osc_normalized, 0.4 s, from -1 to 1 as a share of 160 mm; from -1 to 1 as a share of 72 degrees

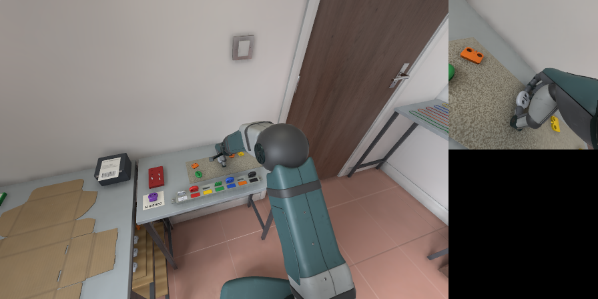R 643 278 -1, 1 -1 -100, 91 43 0, 22, tips 16 20 106, 17 71 107, 6 44 72. Base. Head 7 44. Camera 22 183 683, 71 9 -69, 12 -99 0

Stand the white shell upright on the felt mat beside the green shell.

[-0.018, 0.025, 0.014, -0.211, -0.177, 0.346, 0.63, -0.001, 0.010, 0.000, 0.000, 0.000, 0.000, 0.000, 0.001, -0.027, 0.000, 0.000, 0.000, 0.000, 0.000]
